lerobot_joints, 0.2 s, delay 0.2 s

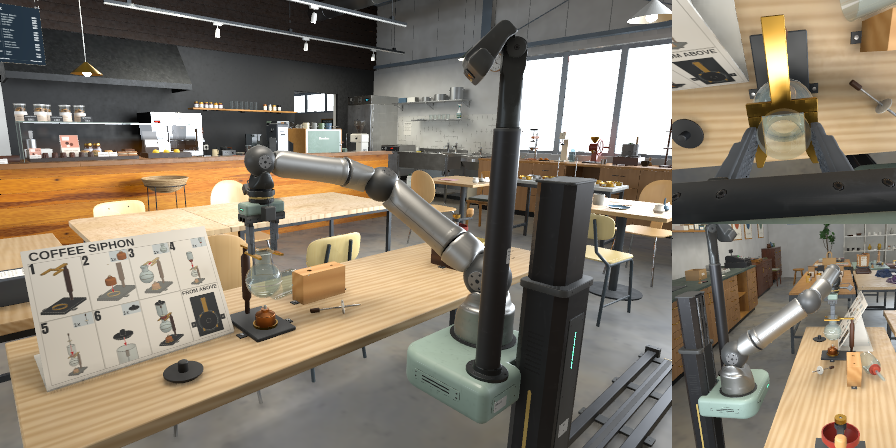R joints -7 56 89 73 -58 99 81, 436 417 228, 1 -1 -100, 0 -100 1, 55. Torso joints 378. Base. Camera -537 963 525, 76 -62 -21, -63 -78 1
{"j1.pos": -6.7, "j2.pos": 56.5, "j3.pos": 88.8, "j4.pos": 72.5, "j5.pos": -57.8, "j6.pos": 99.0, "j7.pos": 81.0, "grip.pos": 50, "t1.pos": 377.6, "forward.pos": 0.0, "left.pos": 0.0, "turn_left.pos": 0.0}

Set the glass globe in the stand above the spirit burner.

{"j1.pos": -6.6, "j2.pos": 56.3, "j3.pos": 88.9, "j4.pos": 72.7, "j5.pos": -57.6, "j6.pos": 99.0, "j7.pos": 81.2, "grip.pos": 66, "t1.pos": 377.5, "forward.pos": 0.0, "left.pos": -0.2, "turn_left.pos": 0.0}
